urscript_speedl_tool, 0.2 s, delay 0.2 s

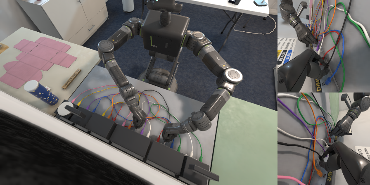R -34 750 194, -27 76 -59, 91 0 -41, 1, tips 15 35 124, 16 60 126, 7 44 65, -10 42 58, -21 41 52. L 132 750 117, -29 77 -57, 90 0 -44, 2, tips 16 -34 124, 16 -58 125, 7 -44 65, -10 -42 58, -22 -41 53. Base. Camera 789, -3 87 49, 100 3 0

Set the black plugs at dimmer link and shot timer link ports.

speedl(in_tool([-0.012, -0.004, 0.006, 0.00, 0.00, 0.00]), a=5) # right
rq_move(255) # right
set_thumb([0.003, 0.024, -0.007]) # right
set_index([0.003, -0.023, -0.007]) # right
set_middle([0.000, 0.000, 0.000]) # right
set_ring([0.000, 0.000, 0.000]) # right
set_little([0.000, 0.000, 0.000]) # right
speedl(in_tool([-0.009, -0.001, 0.004, 0.00, 0.00, 0.00]), a=5) # left
rq_move(255) # left
set_thumb([-0.004, -0.026, -0.007]) # left
set_index([0.005, 0.018, -0.005]) # left
set_middle([0.000, 0.000, 0.000]) # left
set_ring([0.000, 0.000, 0.000]) # left
set_little([0.000, 0.000, 0.000]) # left
set_base([0.000, 0.000, 0.00])
